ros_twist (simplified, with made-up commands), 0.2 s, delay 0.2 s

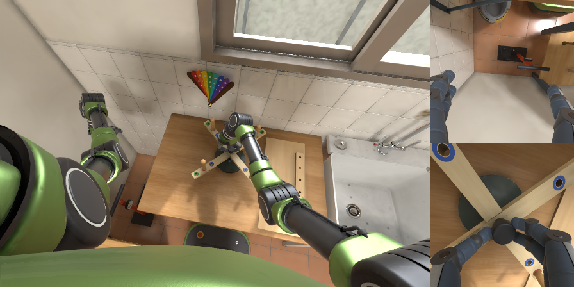R 537 19 122, 6 -20 -98, 30 -93 20, 25, tips 0 -22 145, 12 20 146, -12 21 146. L 442 594 158, 0 0 -100, -100 0 0, 126, tips 0 75 145, 12 -74 147, -12 -74 147. Camera 97 16 1002, 46 9 -88, 19 -98 0

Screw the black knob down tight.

right_twist: {linear: {x: 0.009, y: -0.003, z: 0.000}, angular: {x: 0.01, y: -0.02, z: -1.89}}
right_gripper: {position: 0.011}
right_thumb: {thumb_x: 0.000, thumb_y: 0.000, thumb_z: 0.000}
right_index: {index_x: 0.000, index_y: 0.000, index_z: 0.000}
right_middle: {middle_x: 0.000, middle_y: 0.000, middle_z: 0.000}
left_twist: {linear: {x: 0.001, y: 0.001, z: 0.000}, angular: {x: 0.00, y: 0.00, z: 0.00}}
left_gripper: {position: 0.126}
left_thumb: {thumb_x: 0.000, thumb_y: 0.000, thumb_z: 0.000}
left_index: {index_x: 0.000, index_y: 0.000, index_z: 0.000}
left_middle: {middle_x: 0.000, middle_y: 0.000, middle_z: 0.000}
